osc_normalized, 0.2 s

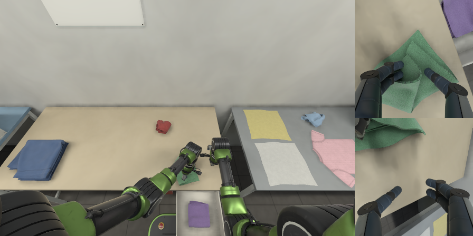R 506 -214 882, 51 0 -86, 86 0 51, 50, tips 0 -34 146, 12 33 147, -12 33 147. L 412 -71 808, 5 -11 -99, -84 54 -10, 42, tips 0 30 146, 12 -29 146, -12 -29 146. Base. Head 0 52. Camera 109 -1 1762, 62 0 -78, 0 -100 0

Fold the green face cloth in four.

[0.000, 0.000, 0.000, 0.000, 0.000, 0.000, 0.21, 0.000, 0.000, 0.000, 0.000, 0.000, 0.000, 0.000, 0.000, 0.000, -0.002, 0.002, -0.016, 0.001, 0.016, 0.000, 0.58, 0.000, -0.085, -0.020, 0.000, 0.058, -0.013, 0.000, 0.058, -0.013, 0.000, 0.000, 0.000, 0.000, 0.000]
